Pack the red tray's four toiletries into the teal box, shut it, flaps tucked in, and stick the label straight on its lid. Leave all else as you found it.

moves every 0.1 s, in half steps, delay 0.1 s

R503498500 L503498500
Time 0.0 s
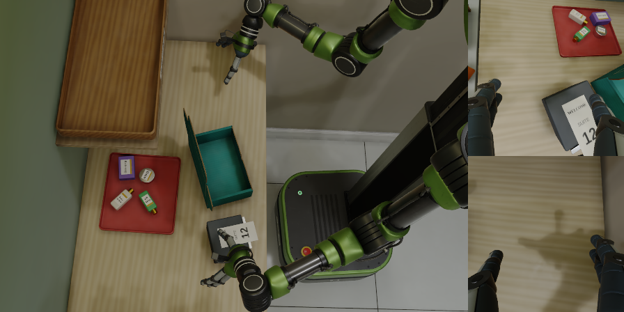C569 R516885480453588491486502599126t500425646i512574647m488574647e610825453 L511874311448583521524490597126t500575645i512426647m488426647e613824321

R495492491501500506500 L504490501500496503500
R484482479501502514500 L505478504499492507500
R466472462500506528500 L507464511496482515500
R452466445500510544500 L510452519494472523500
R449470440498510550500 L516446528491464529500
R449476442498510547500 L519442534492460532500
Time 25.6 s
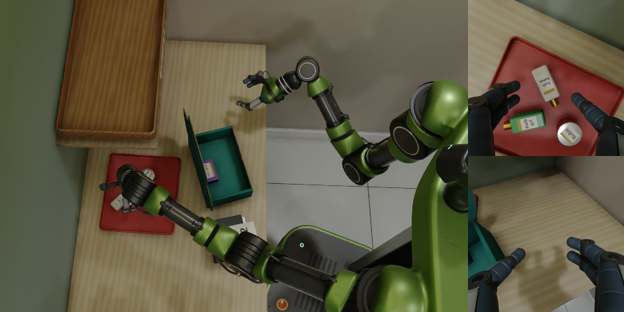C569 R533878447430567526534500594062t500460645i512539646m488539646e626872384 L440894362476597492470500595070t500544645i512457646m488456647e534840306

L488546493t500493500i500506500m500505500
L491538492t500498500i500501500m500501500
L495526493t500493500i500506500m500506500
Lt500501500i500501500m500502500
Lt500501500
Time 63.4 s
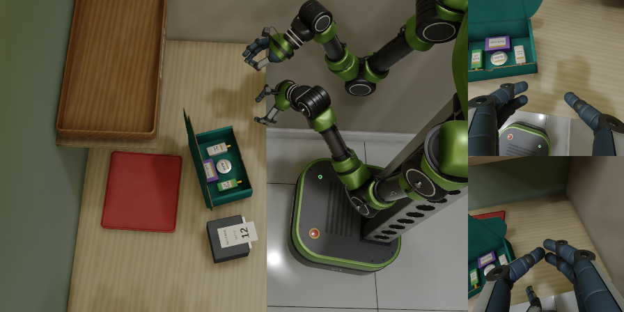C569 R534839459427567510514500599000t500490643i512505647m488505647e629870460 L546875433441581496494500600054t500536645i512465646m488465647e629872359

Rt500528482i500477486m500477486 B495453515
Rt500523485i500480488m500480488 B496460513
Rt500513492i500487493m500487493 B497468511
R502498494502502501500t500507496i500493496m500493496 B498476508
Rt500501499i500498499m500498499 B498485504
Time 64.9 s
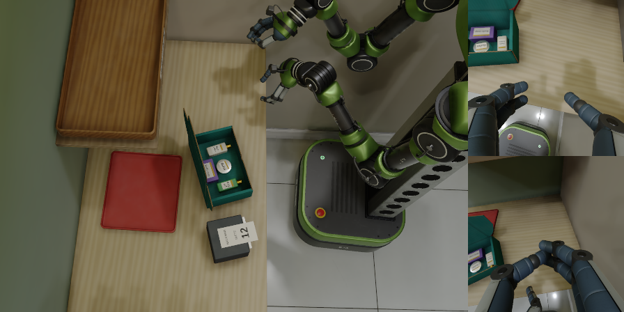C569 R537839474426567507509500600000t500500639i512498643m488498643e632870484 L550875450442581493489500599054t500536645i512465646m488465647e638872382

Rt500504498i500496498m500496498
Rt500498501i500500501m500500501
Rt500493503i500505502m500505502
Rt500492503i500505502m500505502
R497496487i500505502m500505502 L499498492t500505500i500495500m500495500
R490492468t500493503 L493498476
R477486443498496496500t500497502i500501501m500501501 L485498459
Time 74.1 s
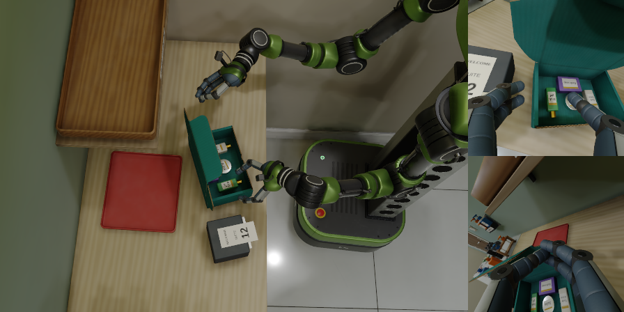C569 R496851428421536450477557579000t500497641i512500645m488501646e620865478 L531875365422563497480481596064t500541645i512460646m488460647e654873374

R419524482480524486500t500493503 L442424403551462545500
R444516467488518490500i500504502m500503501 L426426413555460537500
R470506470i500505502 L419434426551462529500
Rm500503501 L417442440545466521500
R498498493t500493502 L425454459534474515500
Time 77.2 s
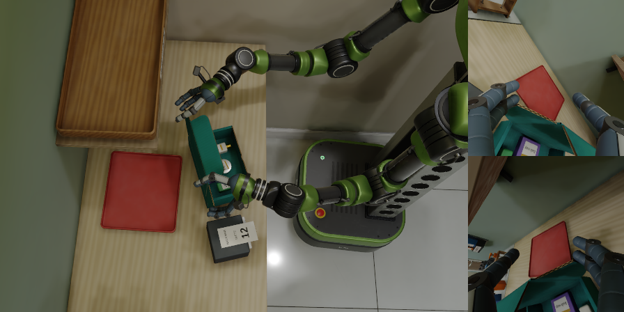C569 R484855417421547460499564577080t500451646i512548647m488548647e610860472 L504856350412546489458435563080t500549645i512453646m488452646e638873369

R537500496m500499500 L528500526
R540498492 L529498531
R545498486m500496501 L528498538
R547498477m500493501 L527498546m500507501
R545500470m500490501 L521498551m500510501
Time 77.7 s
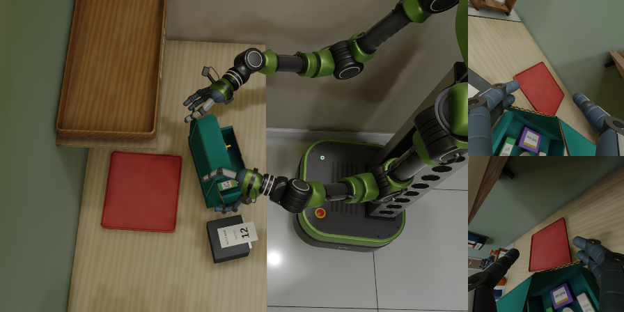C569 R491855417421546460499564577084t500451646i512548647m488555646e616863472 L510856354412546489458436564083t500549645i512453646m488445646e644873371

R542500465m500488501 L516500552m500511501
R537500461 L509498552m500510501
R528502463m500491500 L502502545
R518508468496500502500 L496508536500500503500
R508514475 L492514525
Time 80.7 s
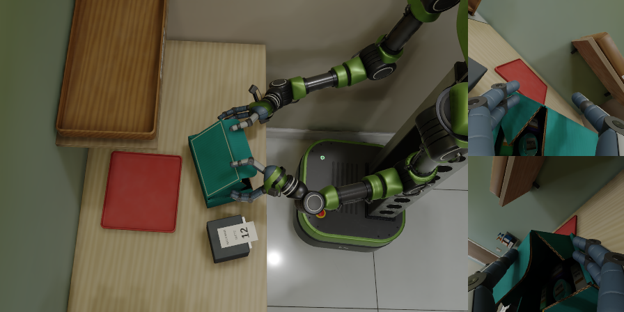C569 R520875417411501455470573561081t500450645i512548647m488548647e646872478 L523866367401514505495435576078t500548645i512453646m488453646e662872377

L400490527470550455500
L405504543472552456500
L415522559470552457500
Rt500504501 L427542570472554459500
Rt500505501 L445558574474552463500
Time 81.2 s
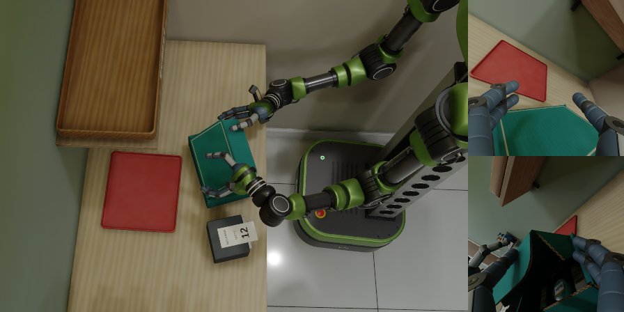C569 R520876417411501455470573561081t500450645i512548647m488548647e646872478 L503865373416544531507451587080t500549645i512452646m488452647e628871366

L460566571477546468500
L475564559482536475500
L486558548487526481500
L495542532492516488500
L500524518495510493500
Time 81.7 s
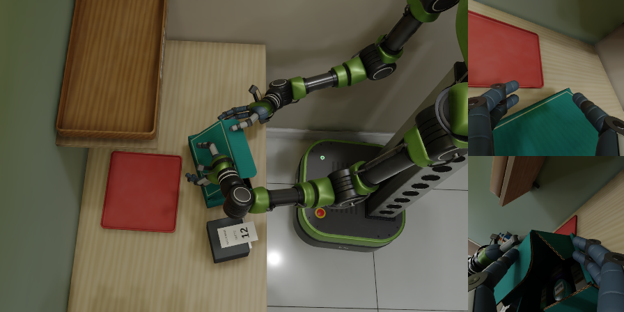C569 R520876417411501455470573561080t500451646i512548647m488548647e646872479 L495878386439566545524461589080t500549645i512452646m488452647e608864363

hold
Rt500505500
hold
hold
R504494508508498496500t500494500i500509500m500509500 L503510500
R506486515519498492500t500483500i500518500m500518500 L506522499501498498500
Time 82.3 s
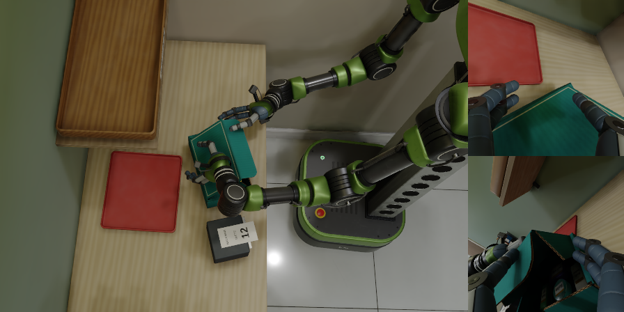C569 R520875417411501455470573561080t500451646i512548647m488548647e646872479 L495881388443568546527463589080t500549645i512452646m488452647e606863364

R512476520534496487500t500473499i500524500m500524500 L511528499
R518468520547496484500t500477498i500518499 L516526500
R524464515556498482500t500482496
R526466506561498480500t500495499
R527468496562498478500t500503501 L507506501
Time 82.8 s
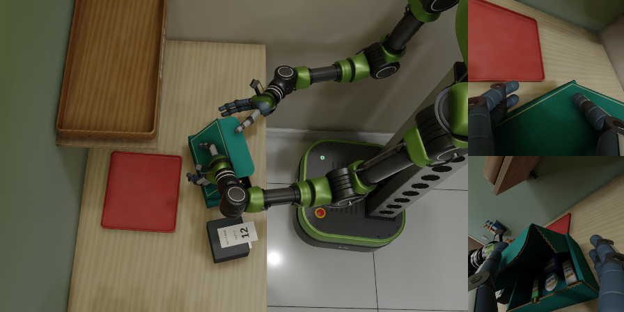C569 R522872420413518454473560575126t500421644i512573647m488573647e650873480 L496885388443568546525462589081t500550645i512452646m488452647e608864364

R526472488562498478500t500506502
R527476483562498478500
R527480483561498480500
R523492488552500481500
R518504491541500485500 Lt500498501
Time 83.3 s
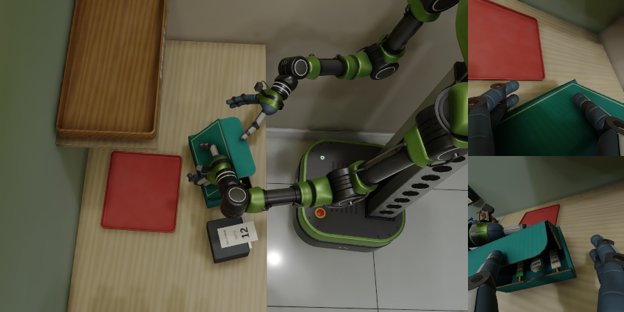C569 R528867417418547466477528593126t500425645i512574647m488574647e647873479 L497885388443568546525461589081t500550645i512452646m488452647e608864364

R512522495
R507530498 Lt500497501
R497538497 L504502501497502503500t500497500
R490540497503500500500
R481542495 L504500501495504503500
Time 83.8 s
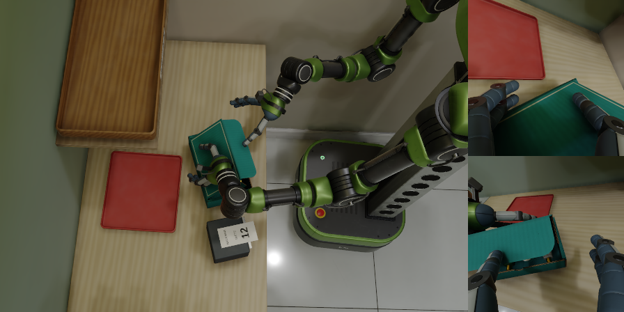C569 R530871416422557475478512597126t500425645i512574647m488574647e645872477 L497886388443568546525462589080t500549646i512452646m488452647e608864364

R479544493 L506502502
R475542492t500501501 L506502502493506502500
R475538492 L506504502493506502500
R484536494 L507504504489508504500
R494536498 L509504505487510503500
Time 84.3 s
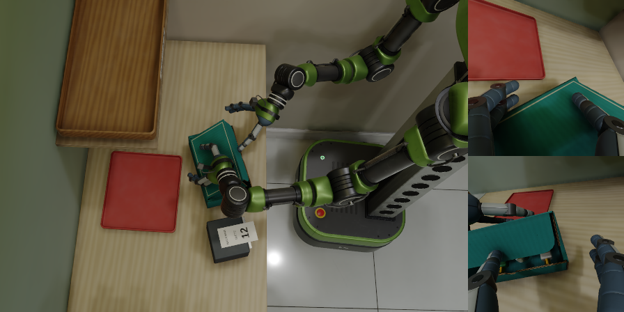C569 R525880415422557475478512597126t500424646i512574647m488574647e643872476 L497886388443569545528465589080t500548646i512452646m488452647e608864364

R503536500 L510506503485510503500t500499500
R506534502 L510506503485510503500
R509532502t500502500 L512508505483510502500
R512526505 L512508505483510502500t500500499
R519516505501500498500 L509510505484508500500
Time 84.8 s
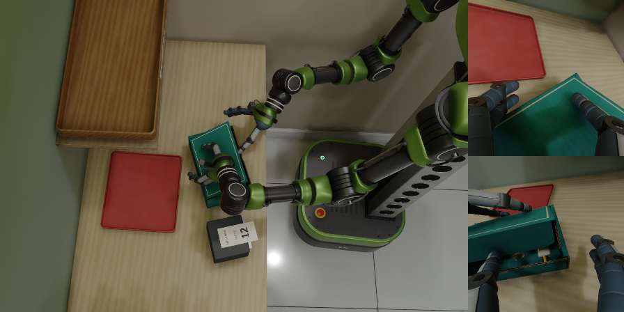C569 R526886415422557475477512597126t500424645i512574647m488574647e644872477 L498886389443571542533473590079t500548646i512452646m488452647e608864365

R525502510504498495500 L509510505484508500500t500501500
R525484513508494491500t500502501 L507512504484508500500
R521470515511490486500 L507512504483508499500
R498460512517482480500 L506512505480506496500t500501500
R474460507522476474500t500499500 L503512505478506495500
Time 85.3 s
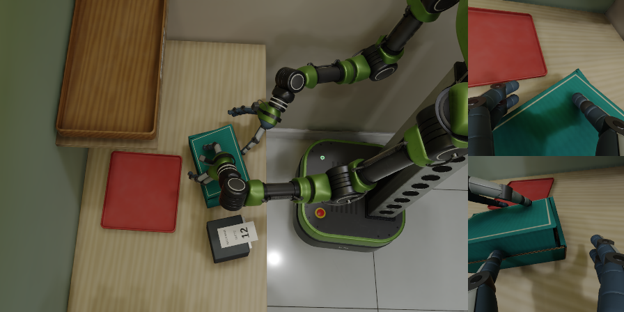C569 R530887417425561475475509596126t500426646i512574647m488574647e646872478 L499887389445574538537481591079t500548645i512452646m488452647e607864365

R450472501524474471500 L503510505480506496500t500501500
R441490496524476471500 L502510504483504496500
R447510495519480477500 Lt500502501
R460524495513486485500 L503506503491502498500
R477530497
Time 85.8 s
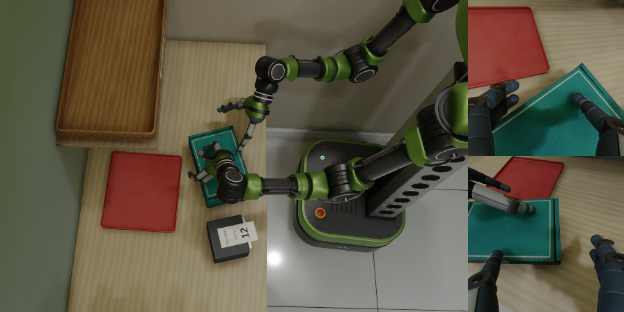C569 R522883417441577474461501592126t500425646i512574647m488574647e626867472 L499889389448579531539490592080t500549645i512452646m488452647e605863367

R490530500503496497500
R496522502
Lt500501500
hold
hold
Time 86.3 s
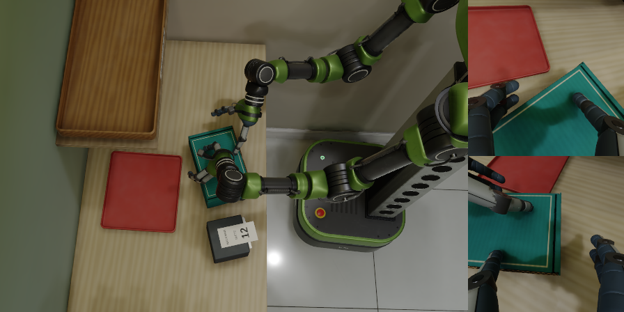C569 R519888416445580474457500590126t500424645i512574647m488574647e622865471 L499889389448580530539491592080t500549646i512452646m488452647e605863367

R499482504 L503484503497500500500t500497500i500505500m500504500
R492466509 L506464499496500502500t500489500i500512500m500512500
R471454526500500500500 L526446485486504507500i500512500m500512500
R449458546500498500500 L552440465474506515500t500489500i500512500m500512500
R428462562499496502500 L583448444460510524500t500488500i500512500m500512500
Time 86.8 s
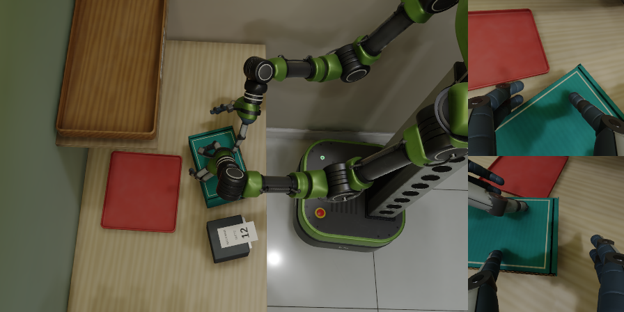C569 R517885417445580474457500590126t500425646i512574647m488574647e620865471 L499885389448580529540493592063t500541646i512461646m488460647e605863367

R416468574499494504500 L601458428446512531500t500488500i500512500m500512500
R410470578498492506500 L610478417438516534500t500487500i500511500m500512500
R409472583498492506500 L609494411434516533500t500496499i500502500m500503500
R411474583498492506500 L605510410429518532500t500492498i500506499m500506499
R420476582498494506500 L602518410427520528500t500498500i500501500m500502500
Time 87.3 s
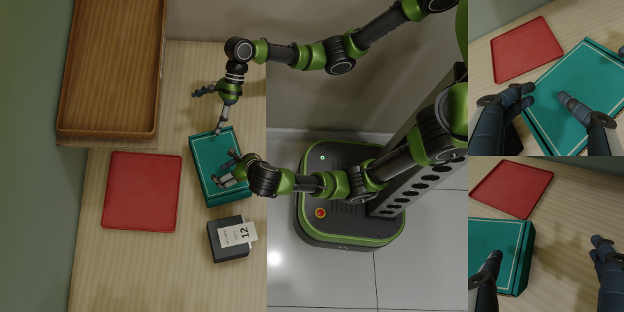C569 R499878432445578471453500588126t500425646i512574647m488574647e604856476 L519878373432573505545536582032t500525645i512476647m488476647e627871369

R432480573 L599522411426522527500t500493499i500505499m500505499
R449484562 L599524411426524524500t500500501i500501500m500501500
R469488541 L600526406425526522500t500496499i500503499m500503499
R487494523500500500500 L600528404427526520500t500502501i500500501m500500501
L593530406435524516500
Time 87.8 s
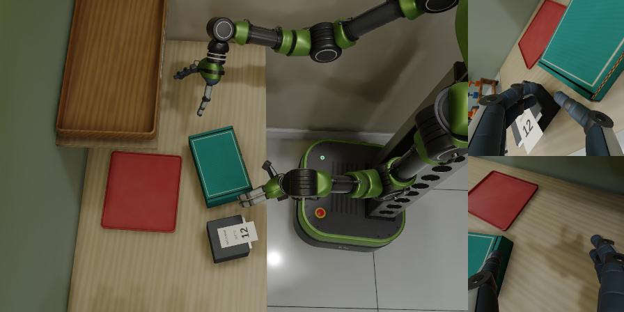C569 R488875444444577469451500587126t500425646i512574647m488574647e596850480 L536882356420559486545574551024t500520645i512479646m488479646e649873372

L582530412445522514500
L562528424458516510500
L542524439468512507500
L523518459
hold
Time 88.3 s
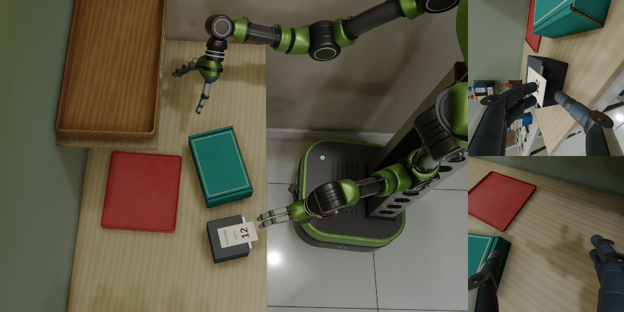C569 R487875445444577469451500587126t500425646i512574647m488574647e595849481 L550887340413544479542590515026t500522646i512479647m488479647e668871381

hold
hold
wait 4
R501498498
hold
hold
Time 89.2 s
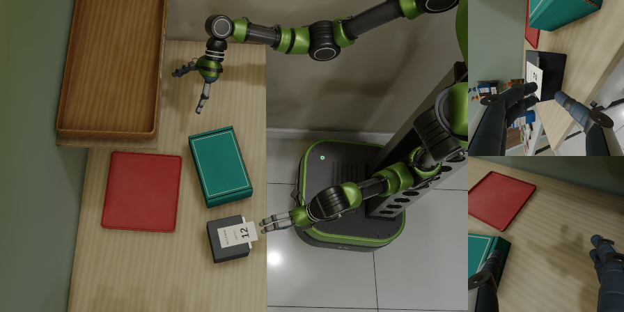C569 R487875445444577469451500587126t500425646i512574647m488574647e595849480 L551888337412543478541590510026t500522646i512479647m488479647e669870382

L487500497
L474504494
L462506492
L461506491500498500500
L464502491
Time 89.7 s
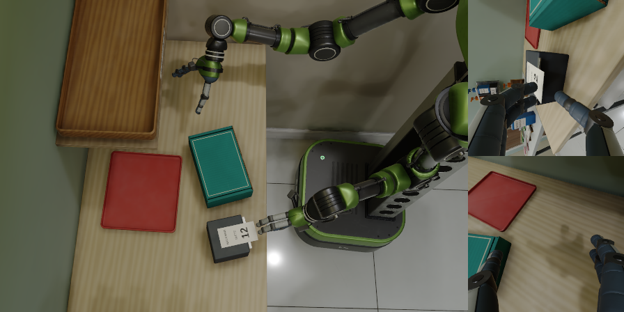C569 R487875445444577469451500587126t500425646i512574647m488574647e595849480 L548889336412543478541590510026t500522646i512479647m488479647e666871381

L469500493
L480498496
hold
hold
hold
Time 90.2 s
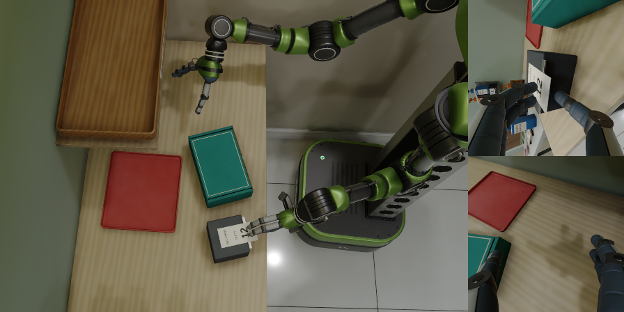C569 R487875445444577469451500587126t500425646i512574647m488574647e595849480 L542889335412543478541590511026t500522646i512479647m488479647e661872378

L503500500
hold
Lt500494500i500506500m500506500
hold
Lt500494500i500506500m500506500
Lt500494500i500506500m500507500
Lt500494500i500506500m500506500
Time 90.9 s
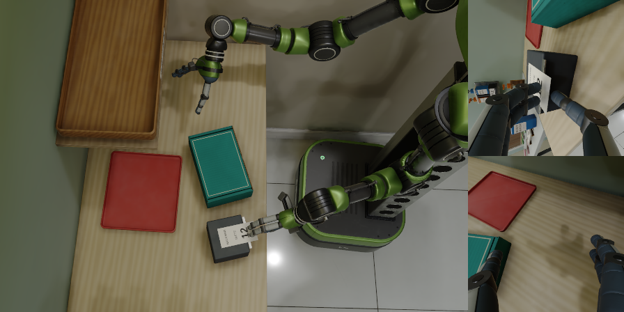C569 R487875445444577469451500587126t500425646i512574647m488574647e595849480 L542889335412543478541590511013t500516646i512485647m488485647e661872378

Lt500494499i500506499m500507499
Lt500494499i500506499m500507499
Lt500494500i500506500m500506500
L500490500t500497500i500501500m500501500
L498478499t500497498i500502499m500503498
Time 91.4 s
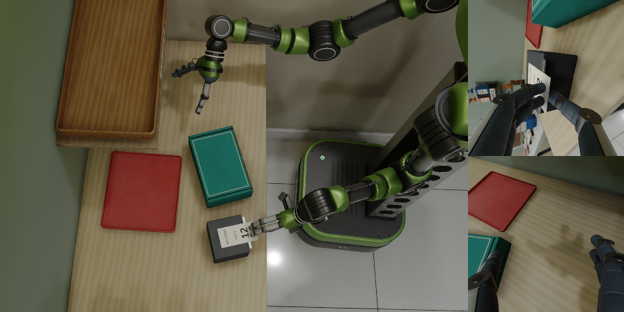C569 R487875445444577469451500587126t500425646i512574647m488574647e595849480 L542889335412543478541590511001t500509646i512491647m488491648e661872378

L496462499i500502498
L497444500t500496498i500505498m500506498
L504430501i500504499
L513418503m500504499
L523416513t500496499
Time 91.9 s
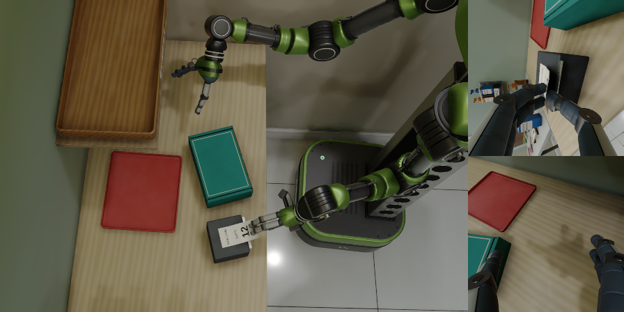C569 R487875445444577469451500587126t500425646i512574647m488574647e595849480 L542881335412543478541590511000t500508645i512493646m488494647e658873377

L534420531
L523434557
L496456587499498502500
L464476610499496502500
L441488625
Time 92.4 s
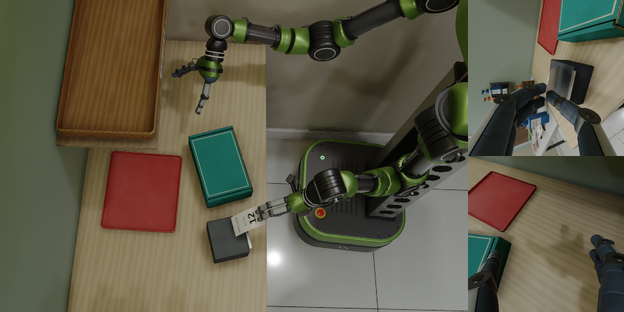C569 R487875445444577469451500587126t500425646i512574647m488574647e595849480 L545868344413543477541590511000t500507645i512493647m488494647e657873375

L432494630500496500500
L430498632
R503498487503498500500 L430500632
R505498465507492501500 L430502632502498501500
R508496434514486501500 L432504630
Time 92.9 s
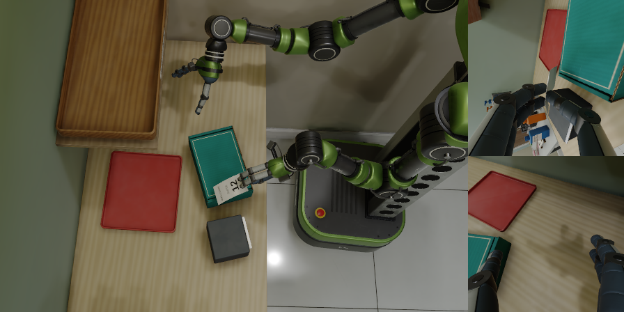C569 R487875444444577469451499587126t500425646i512574647m488574647e595849480 L531867369413542474541591512000t500507645i512493647m488494647e647873372

R509496401520478501500 L431506627502498501500
R511496377524472502500 L444516606
R514496364527470502500 L465530575
R514498364529470503500 L490542544500500500500
R516500371526472503500 L511546522
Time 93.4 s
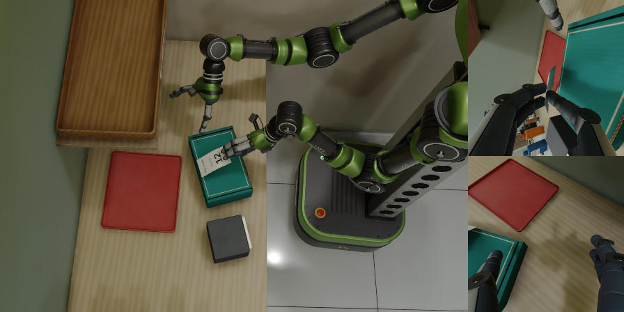C569 R488875424448581472438487577126t500425646i512574647m488574647e591844471 L519870390414542473540591513000t500507645i512493647m488494647e633872378

R517504387523476503500 L523544513
R516510405516482503500 L528540510
R517516423513486503500 L526538509
R514522439509490502500 L525536508
R513524456507494501500 L519528505
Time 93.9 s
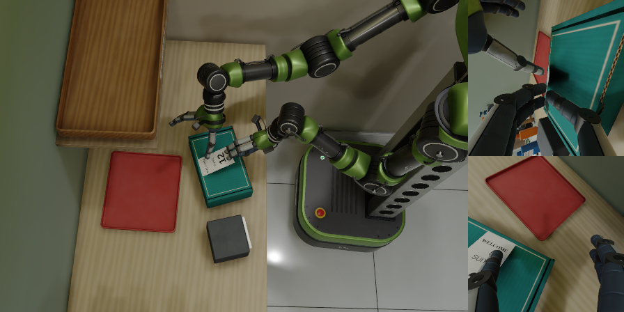C569 R491877403450583476428476565126t500425646i512574647m488574647e588837458 L523879393413542473540591512000t500507645i512493647m488494647e638873376

R509526474504496501500
R506526489
R503526497 L503502503
R502522501
hold
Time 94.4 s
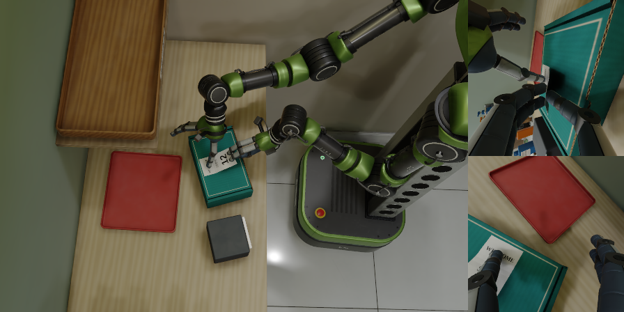C569 R492882399450584477427474563126t500425646i512574647m488574647e588835454 L525882393413542473540591513000t500508645i512493647m488494647e641873375

R503512503
hold
hold
hold
Rt500501500 L502496501t500498499i500502499m500501500
